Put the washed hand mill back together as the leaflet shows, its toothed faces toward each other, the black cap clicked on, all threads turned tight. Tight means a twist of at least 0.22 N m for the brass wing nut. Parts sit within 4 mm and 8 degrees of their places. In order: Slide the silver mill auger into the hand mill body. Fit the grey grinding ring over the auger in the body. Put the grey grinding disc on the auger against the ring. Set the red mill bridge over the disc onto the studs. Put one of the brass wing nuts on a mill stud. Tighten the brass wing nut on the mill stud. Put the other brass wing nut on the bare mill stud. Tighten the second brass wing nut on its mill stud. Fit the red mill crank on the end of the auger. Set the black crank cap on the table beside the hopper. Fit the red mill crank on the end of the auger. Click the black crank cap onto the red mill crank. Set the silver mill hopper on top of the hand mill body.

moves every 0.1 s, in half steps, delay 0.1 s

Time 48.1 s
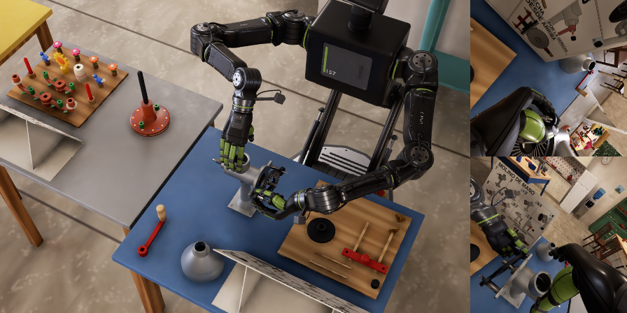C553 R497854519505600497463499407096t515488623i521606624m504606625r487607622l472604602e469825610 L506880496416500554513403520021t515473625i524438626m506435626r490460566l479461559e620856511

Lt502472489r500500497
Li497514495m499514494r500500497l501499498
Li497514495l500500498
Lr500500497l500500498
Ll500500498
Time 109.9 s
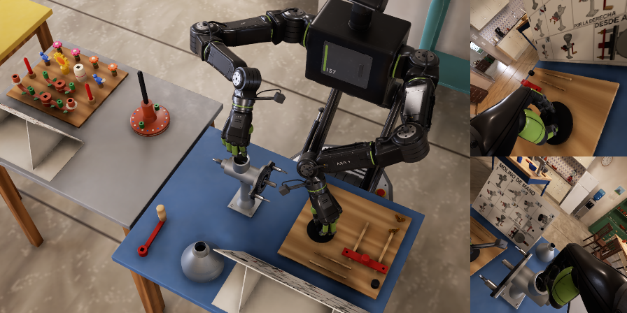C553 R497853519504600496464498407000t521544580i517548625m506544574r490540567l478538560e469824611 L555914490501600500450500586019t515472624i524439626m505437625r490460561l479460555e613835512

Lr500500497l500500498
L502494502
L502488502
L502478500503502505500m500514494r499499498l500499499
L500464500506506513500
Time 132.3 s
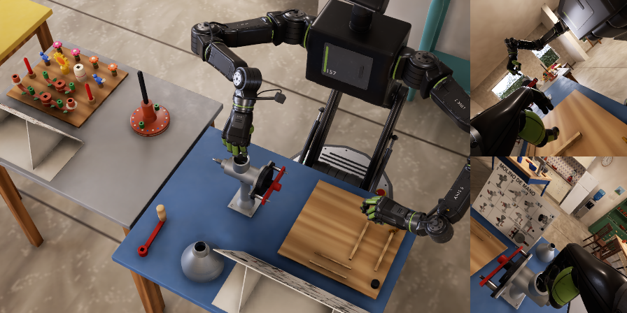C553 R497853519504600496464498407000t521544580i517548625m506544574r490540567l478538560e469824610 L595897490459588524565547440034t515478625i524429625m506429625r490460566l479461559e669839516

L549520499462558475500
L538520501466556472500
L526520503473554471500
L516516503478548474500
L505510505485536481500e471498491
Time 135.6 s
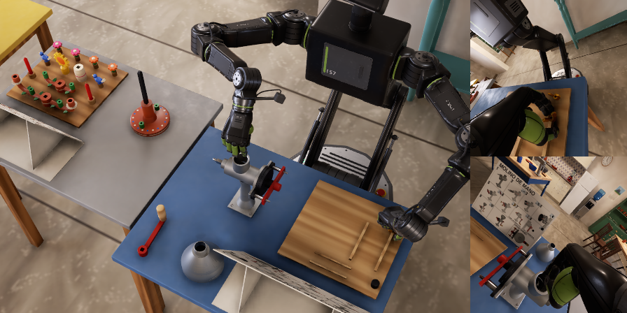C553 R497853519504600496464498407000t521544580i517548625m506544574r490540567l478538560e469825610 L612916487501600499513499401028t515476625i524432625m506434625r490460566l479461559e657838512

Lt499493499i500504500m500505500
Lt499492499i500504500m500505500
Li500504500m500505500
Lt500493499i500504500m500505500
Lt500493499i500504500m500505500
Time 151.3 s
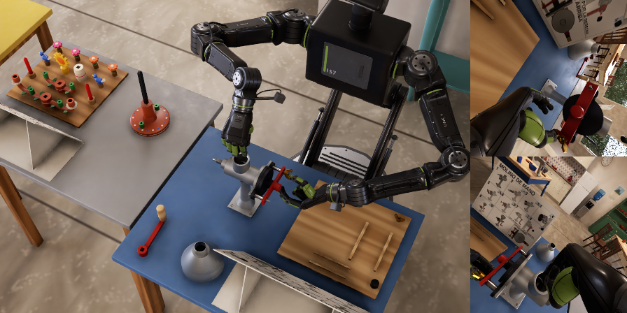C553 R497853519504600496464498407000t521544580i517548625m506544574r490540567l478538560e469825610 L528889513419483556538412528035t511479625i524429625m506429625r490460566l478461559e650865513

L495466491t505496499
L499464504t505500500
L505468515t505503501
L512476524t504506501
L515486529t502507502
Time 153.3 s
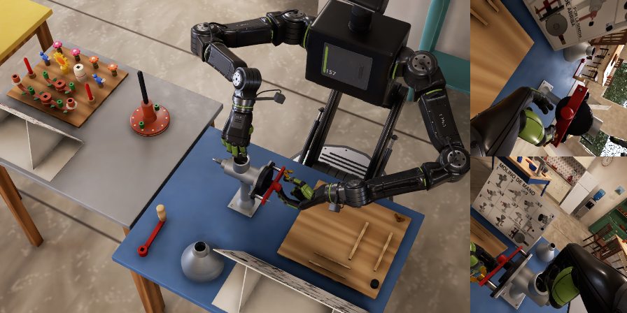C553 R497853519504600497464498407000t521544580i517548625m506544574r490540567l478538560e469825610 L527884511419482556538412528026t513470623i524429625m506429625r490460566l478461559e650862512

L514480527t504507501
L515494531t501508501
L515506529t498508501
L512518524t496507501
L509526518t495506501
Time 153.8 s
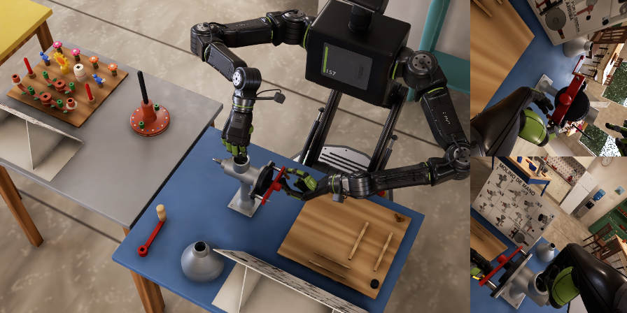C553 R497853519504600496464498407000t521544580i517548625m506544574r490540567l478538560e469825610 L529881517419482555538412528032t521475624i524429625m506429625r490460566l478461559e653860513

L505530507t494503500
L498530498t493500500
L492526486t494497499
L487518479t495494499
L485506473t497492499
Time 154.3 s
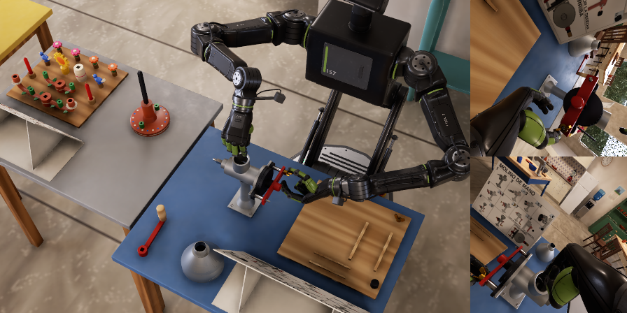C553 R497853519504600496464498407000t521544580i517548625m506544574r490540567l478538560e469825610 L529889517419482556538412528041t513485625i524429625m506429625r490460566l478461559e652865514

L485496473t500491499e479496494
L488482478t503490500
L491472482t506492500
L495466491t508495500
L502464502t508499500
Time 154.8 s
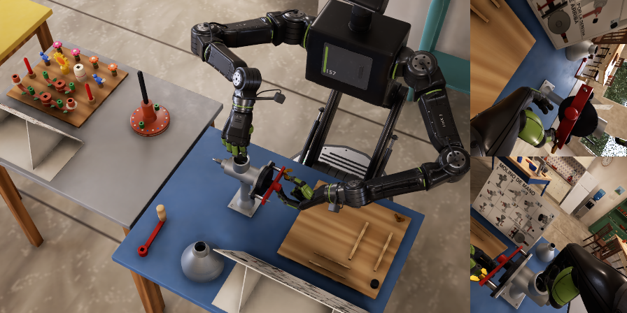C553 R497853519504600497464498407000t521544580i517548625m506544574r490540567l478538560e469825610 L526887512419483556538412528031t508475624i524429625m506429625r490460566l478461559e649864513

L507466516t507502501
L512476524t505505501
L515488529t503507501
L515500531t500509501
L514512527t497508501
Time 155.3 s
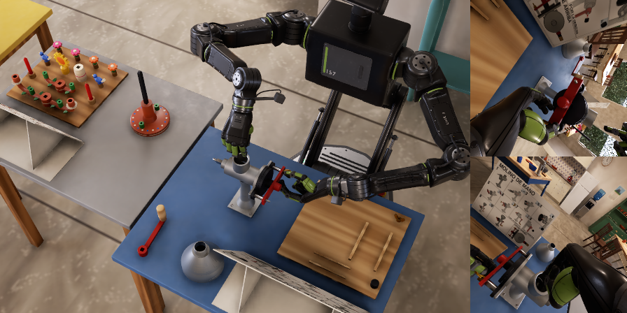C553 R497853519504600496464498407000t521544580i517548625m506544574r490540567l478538560e469825610 L528881515419482555538412528028t520472624i524429625m506429625r490460566l478461559e652860512

L510522522t495507501
L506530511t494505501
L500532502t493502500
L494528491t494499500
L489522482t495495499
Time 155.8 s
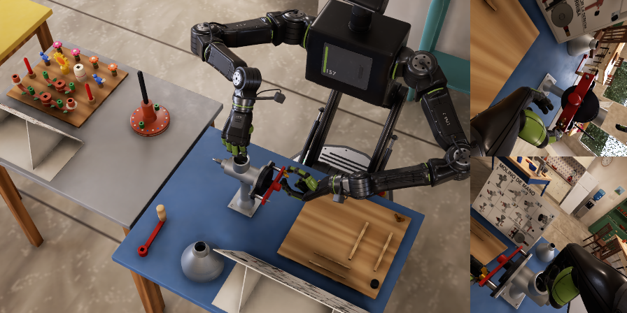C553 R497853519504600496464498407000t521544580i517548625m506544574r490540567l478538560e469825610 L530886518419482556538412528040t518484625i524429625m506429625r490460566l478461559e654862513

L488512478t497493499
L486502473t499491499
L486488473t501490499
L490478478t505490499
L492468486t507493500
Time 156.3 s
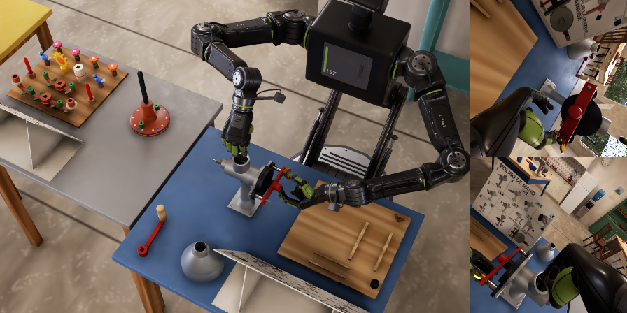C553 R497853519504600496464498407000t521544580i517548625m506544574r490540567l478538560e469825610 L527889513419483556538412528037t508480624i524429625m506429625r490460566l478461559e649865513

L498464498t509496500
L504464511t508501501
L509470520t507504501
L511484528t504507502e513482498
L513498531t501508502e512488500
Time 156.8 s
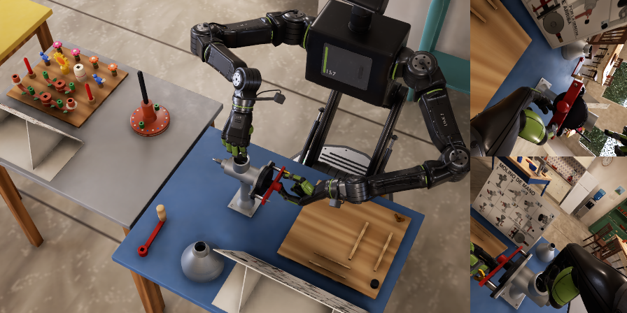C553 R497853519504600497464498407000t521544580i517548625m506544574r490540567l478538560e469825610 L527881513419482555538412528026t519470623i524429625m506429625r490460566l478461559e651860512

L511510528t498509501
L510518522t496508501
L507522516t494506500
L505520509t493503500
L501516504t492500500
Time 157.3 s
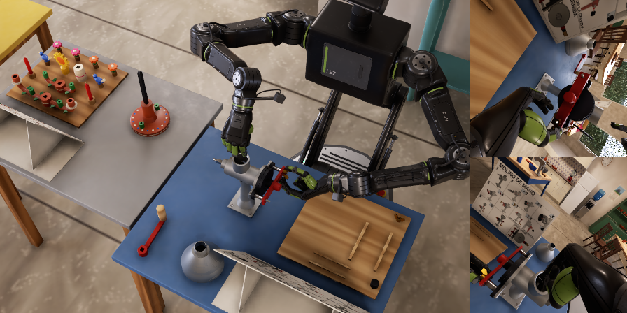C553 R497853519504600496464498407000t521544580i517548625m506544574r490540567l478538560e469825610 L529884519419482555538412528039t520482625i524429625m506429625r490460566l478461559e653861513

L500514502t493497499
Lt493495499
Lt495492499
Lt496491499
Lt497490499
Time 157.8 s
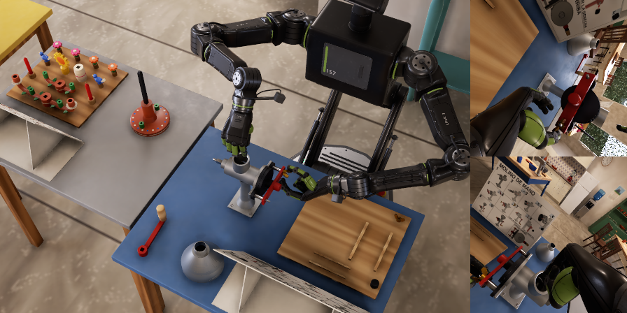C553 R497853519504600496464498407000t521544580i517548625m506544574r490540567l478538560e469825610 L529886519419482556538412528041t514484625i524429625m506429625r490460566l478461559e653862513

Lt498490499
Lt499490498
Lt499489498
hold
Lt500489498
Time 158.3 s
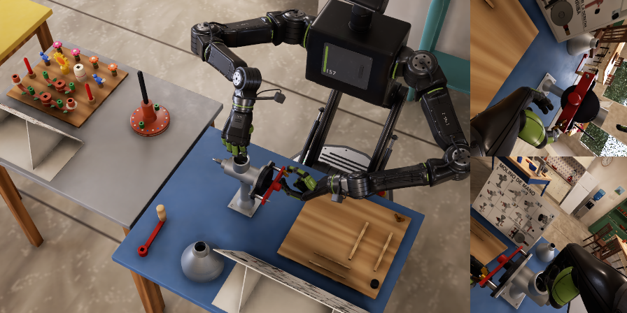C553 R497853519504600496464498407000t521544580i517548625m506544574r490540567l478538560e469825610 L529886519419482556538412528037t513480624i524429625m506429625r490460566l478461559e653862513

L502506498
L503508496t501489498
L501510494
L501512494t501488498
L501512494
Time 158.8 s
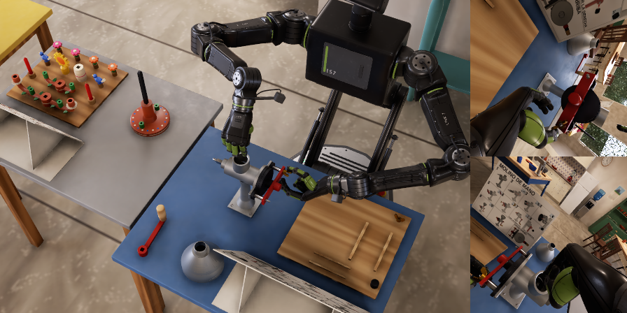C553 R497853519504600496464498407000t521544580i517548625m506544574r490540567l478538560e469825610 L529886519419482556539412528036t513480624i524429625m506429625r490460566l478461559e653862513

L501510494t502487498
hold
Lt503486498
Lt503485498
hold
L503506496t504484498
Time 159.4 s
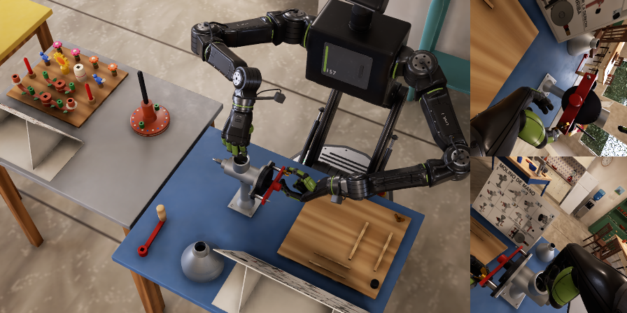C553 R497853519504600496464498407000t521544580i517548625m506544574r490540567l478538560e469825610 L529887519419482556539412528037t513480625i524429625m506429625r490460566l478461559e652863513

L503502496
L507496497500498498500t504484497
L513490496
L524488490496498497500
L538490482491498496500
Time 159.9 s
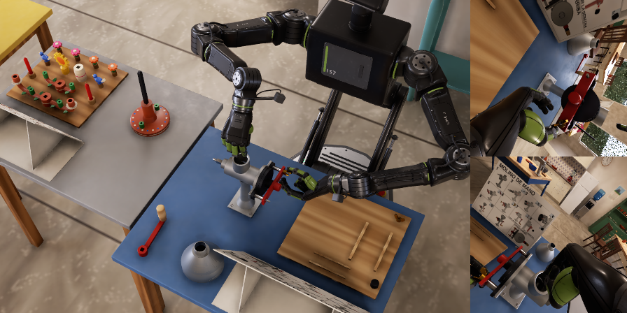C553 R497853519504600496464498407000t521544580i517548625m506544574r490540567l478538560e469825610 L530885519419483556538412528031t514474624i524429625m506429625r490460566l478461559e654861513

L553496477475498490500t503493498
L563500475458498482500t502495499
L573502478445502478500t499507501
L585506481437506475500t498511502e560436519
L595510480435508474500t498510502e566450528
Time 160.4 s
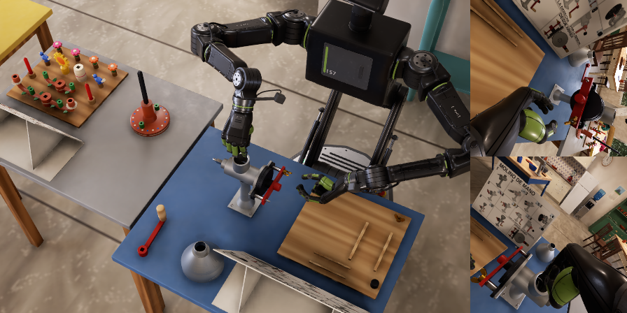C553 R497853519504600496464498407000t521544580i517548625m506544574r490540567l478538560e469824610 L547886513419514556526422557025t517469623i524429625m506429625r490460566l478461559e669846516

L603514480437512475500t498506501e569466535
L607518480441514475500
L609516481444518474500
L609520483448522472500
L609520483450524473500
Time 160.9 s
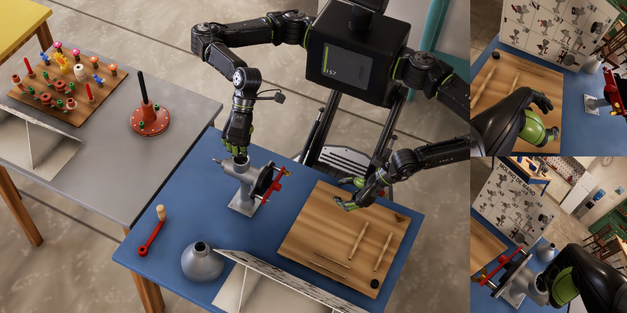C553 R497853519504600496464498407000t521544580i517548625m506544574r490540567l478538560e469825610 L573891507432557546521455587033t515477624i524429625m506429625r490460566l478461559e685842526

L607520482450526471500
L604522484451530469500
L598524487453532465500
L590524487454536461500
L571526490456538460500
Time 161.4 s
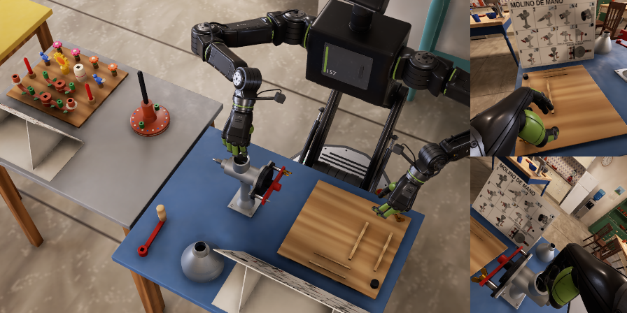C553 R497853519504600496464498407000t521544580i517548625m506544574r490540567l478538560e469825610 L602899501462589526537489592034t515477624i524429625m506429625r490460566l478461559e700843542

L552526495460536460500
L533522500469530466500
L516514503480522476500
L506506503488512486500
L500500502
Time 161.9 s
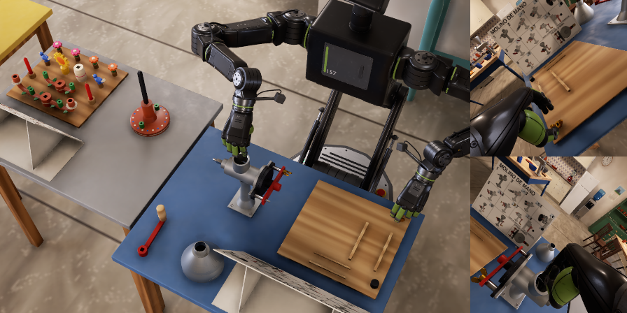C553 R497853519504600497464498407000t521544580i517548625m506544574r490540567l478538560e469825610 L617906498497600502561500579034t515477624i524429625m506429625r490460566l478461559e703843546

hold
hold
L502506502
L502516502500500498500
L502526502
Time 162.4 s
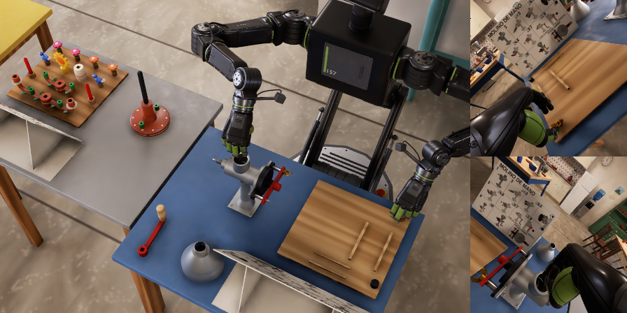C553 R497853519504600497464498407000t521544580i517548625m506544574r490540567l478538560e469825610 L617907498499600500562501578034t515477624i524429625m506429625r490460566l478461559e703843546

L502530500
L502530500
L500526502
L500518502
L500512502
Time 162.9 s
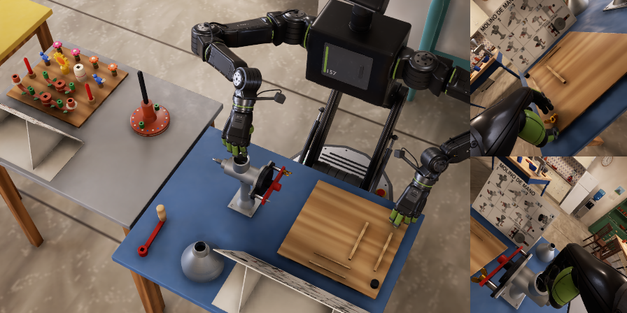C553 R497853519504600497464498407000t521544580i517548625m506544574r490540567l478538560e469825610 L618915498500600500563500578034t515477624i524429625m506429625r490460566l478461559e702844544

hold
hold
hold
Lt501500500
Lt501495500i500504500m500504500
hold
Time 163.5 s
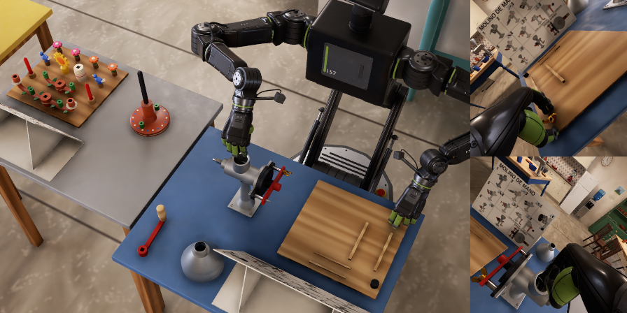C553 R497853519504600496464498407000t521544580i517548625m506544574r490540567l478538560e469825610 L617916498500600500563500578034t515478624i524429625m506429625r490460566l478461559e701844544

Li500504500m500505500
Lt501494500i500504500m500505500
Li500504500m500505500
Lt501494500i500504500m500505500
Lt501493499i500504500m500505500
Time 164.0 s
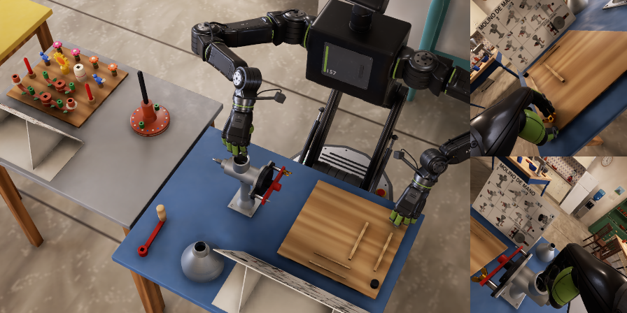C553 R497853519504600496464498407000t521544580i517548625m506544574r490540567l478538560e469825610 L618916498500600500563500578024t514476625i524436625m506437625r490460566l478461559e701844544

L500504500498500500500t501492499i500504500m500505500
Lt501491499i500504500m500505500
Li500504500m500505500
Lt500493499i500504500m500505500
Lt500492499i500505500m500505500
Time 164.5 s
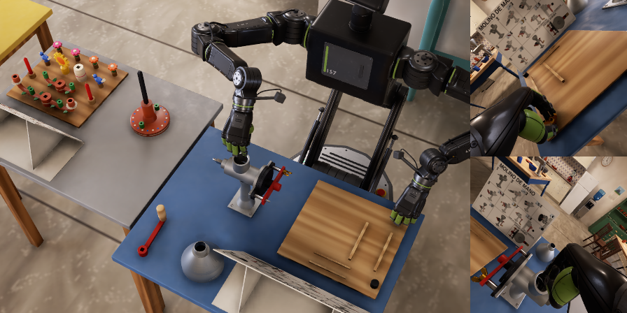C553 R497853519504600496464498407000t521544580i517548625m506544574r490540567l478538560e469825610 L618916498501600500563500578014t515472625i524442625m506445625r490460566l478461559e701844544

Li500505500m500504500
Lt501492500i500505500
Lt501494499i500501500m500502499
Lt501489497i499502499m500504498r500500498l501500499
Lt502484494i498505497m499507496r500500497l501500497
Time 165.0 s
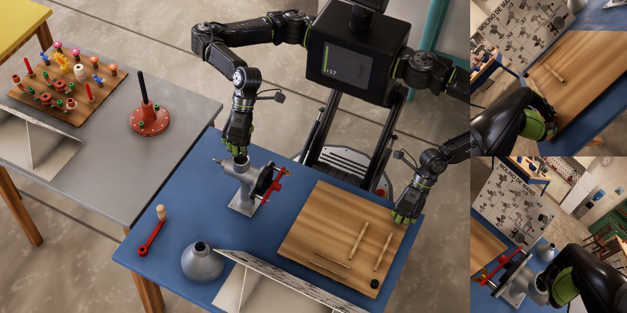C553 R497853519504600496464498407000t521544580i517548625m506544574r490540567l478538560e469825610 L617916498501600500563500578008t514470626i524446626m506448626r490460566l478461559e701844544

Lt502482494r500500497
Lt502482494i499507497m499508496r500500497l501500497
Lt502483495r500500497
Lr500500497l501499498
Li498507498r500500497l500500498
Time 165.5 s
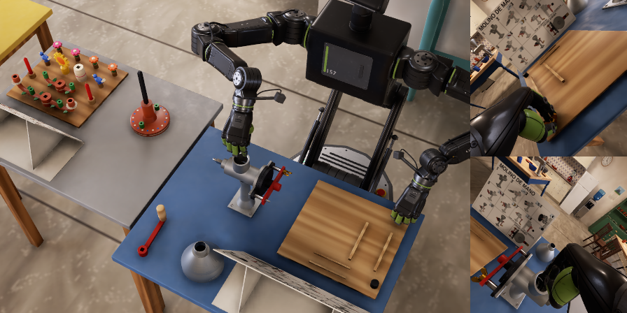C553 R497853519504600496464498407000t521544580i517548625m506544574r490540567l478538560e469825610 L617916498501600500563500578005t515468624i524447625m506449625r490460561l479461555e701844544

hold
Lt501483495r500499497l500500498
L502498502
L500492502502498502500
L494478499506488509500r499499499l500499499
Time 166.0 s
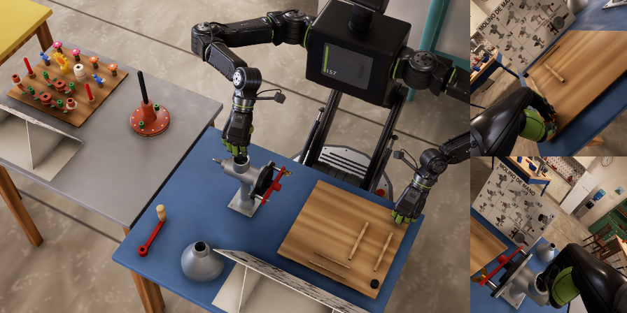C553 R497853519504600496464498407000t521544580i517548625m506544574r490540567l478538560e469825610 L618916498500600500563500578005t515468624i524447626m506449625r490459558l479461552e701844544

L486464498513478519500
L470458497519468528500
L450458495527458533500t501484495r500499499l500499499
L428460491533456532500
Re500500500 L415462489537456531500e454490441
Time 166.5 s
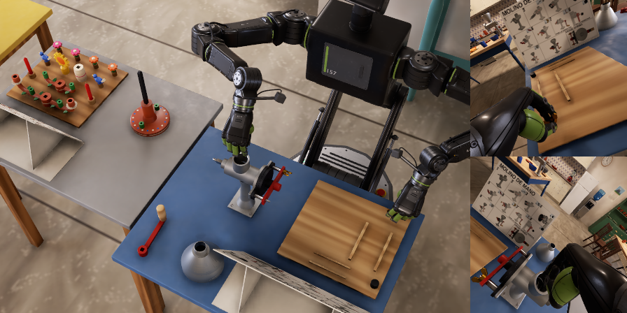C553 R497853519504600496464498407000t521544580i517548625m506544574r490540567l478538560e469825610 L606906497473595517536494593005t515468624i524447626m506449625r490458556l478459551e698844540

L405462487538460529500
L399462486536464525500
L399466488537468523500
L397468488537470521500
L397468488537472519500
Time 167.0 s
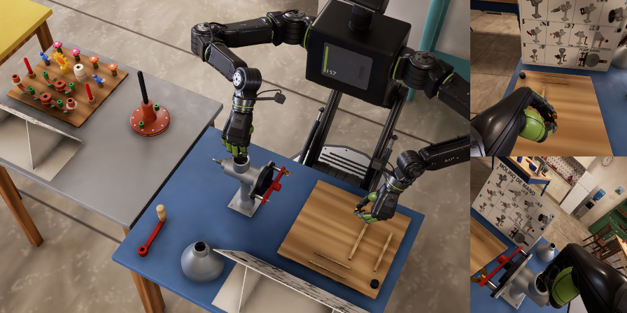C553 R497853519504600497464498407000t521544580i517548625m506544574r490540567l478538560e469825610 L581897494446578532510469594005t515468624i524447626m506449625r490458556l478459551e685841526

Re500500500 L397468488539474519500e417490451
L397468488542476518500
L395466487542478518500
L394468489546480518500
L396468490549480519500
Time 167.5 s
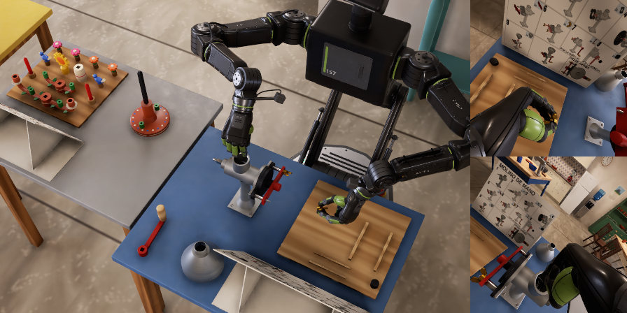C553 R497853519504600496464498407000t521544580i517548625m506544574r490540567l478538560e469825610 L548887490425549544498432573005t515468624i524447626m506449625r490458556l478459551e658841512

L400470492554482518500
L405472495558486518500
L416478501560490519500
L432486506558492516500
L454490506544494514500
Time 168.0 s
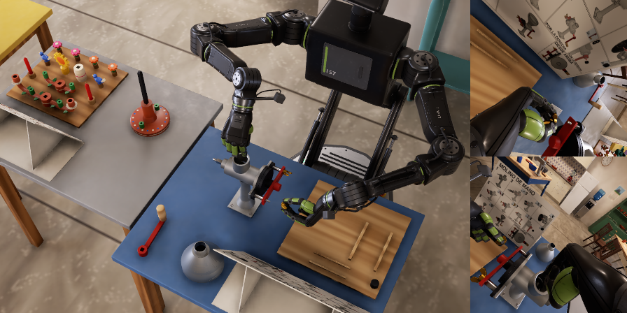C553 R497853519504600496464498407000t521544580i517548625m506544574r490540567l478538560e469825610 L526881489415514550504406533005t515468624i524447626m506449625r490458556l478459551e639847509

L475494506529498509500i498508496r500499499
L491496505513500504500
hold
hold
hold
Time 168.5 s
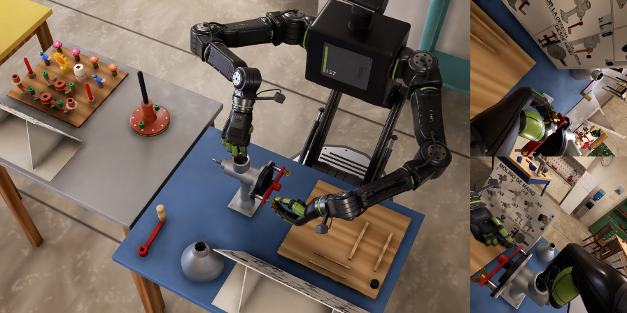C553 R497853519504600496464498407000t521544580i517548625m506544574r490540567l478538560e469825610 L520880490414500550508401515005t514468624i524447625m506449625r490457556l478459551e631853509

L502498502500498500500
hold
L498500502500498502500
L494502501500496502500
L491502503500494502500
L489500506500494502500e494496499
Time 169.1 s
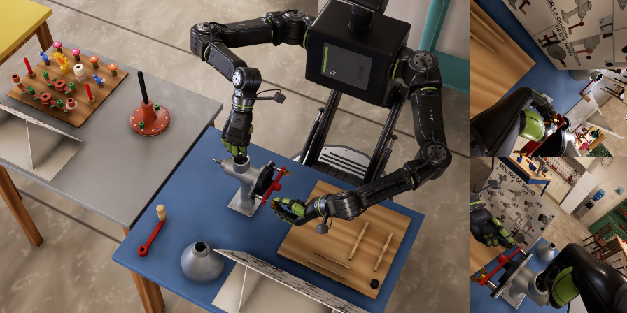C553 R497853519504600496464498407000t521544580i517548625m506544574r490540567l478538560e469825610 L519880490413499548509401515005t514468624i524447625m506449625r490457556l478459551e631853509

L491500506
L495496505
hold
hold
L496496501
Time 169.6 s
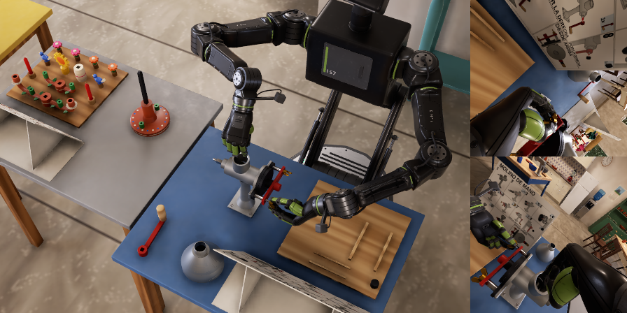C553 R497853519504600496464498407000t521544580i517548625m506544574r490540567l478538560e469825610 L518881490411499546509402515005t514468624i524447625m506449625r490457556l478459551e631853509

L498496500
L498498502
hold
L499498504
hold
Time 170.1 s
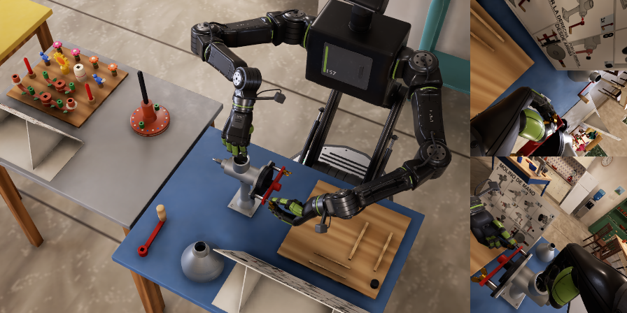C553 R497853519504600496464498407000t521544580i517548625m506544574r490540567l478538560e469825610 L518881490411499546509402515005t514468624i524447625m506449625r490457556l478459551e631853509

L499498504
L499496506
L499494504
hold
L500496500
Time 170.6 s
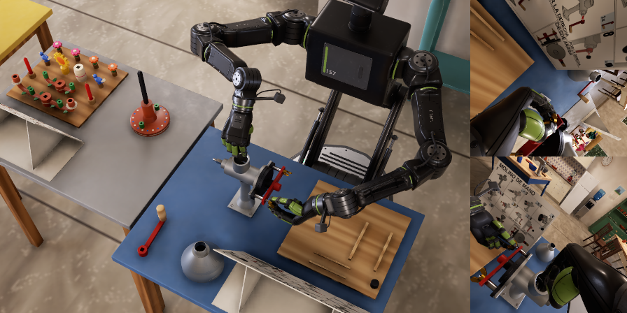C553 R497853519504600496464498407000t521544580i517548625m506544574r490540567l478538560e469825610 L518880491411499546509402515005t514468624i524447625m506449625r490457556l478459551e631853509

L500496498
hold
L500498498
L500498500
L500498502
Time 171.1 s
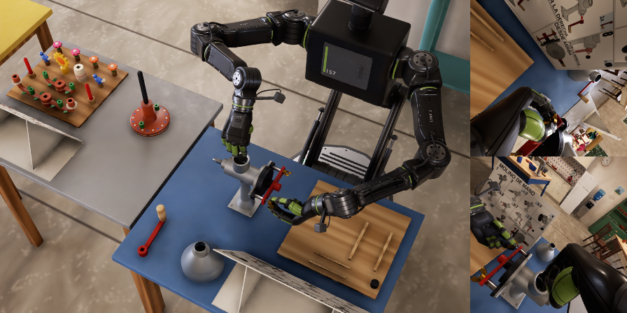C553 R497853519504600496464498407000t521544580i517548625m506544574r490540567l478538560e469825610 L517880491411499546509402515005t514468624i524447625m506449625r490457556l478459551e631853509

hold
L500498502
hold
hold
L497498504
L495498505
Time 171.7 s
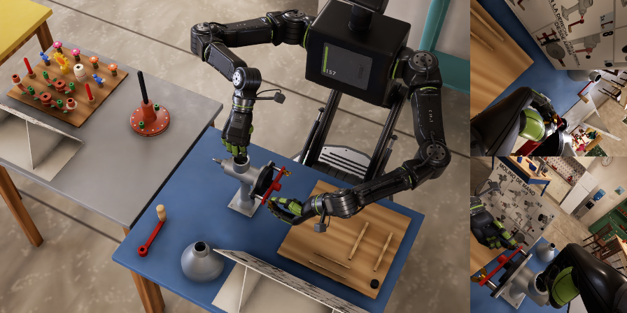C553 R497853519504600496464498407000t521544580i517548625m506544574r490540567l478538560e469825610 L517880491411499546509402515005t514468624i524447625m506449625r490457556l478459551e631853509

L493498505493502505500
L493498505486502510500
L493498503475500514500
L496496501464500520500
L496496501459500523500
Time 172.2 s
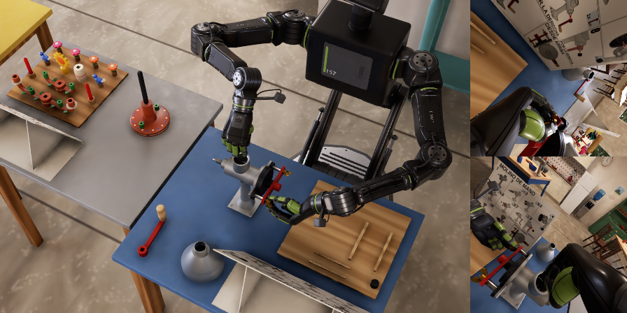C553 R497853519504600496464498407000t521544580i517548625m506544574r490540567l478538560e469825610 L516880491412498548519407532005t515468625i524448625m506449625r490457556l478459551e633855510

L494496501457498525500
L494494499455498526500e520518503
L496494499455500526500
L496492499455500526500
L494492499455498526500
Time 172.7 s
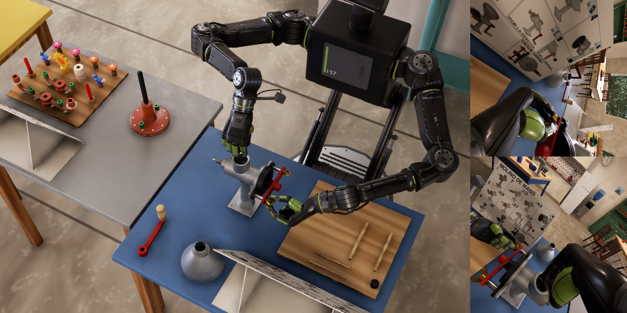C553 R497853519504600496464498407000t521544580i517548625m506544574r490540567l478538560e469825610 L516880491413498549536430562005t515469625i524448624m506450625r490457556l478459551e638860510

L494490499457498527500
L496490501459500525500i498505499
L496490501468500519500
L496490501479498513500
L496490501490498508500
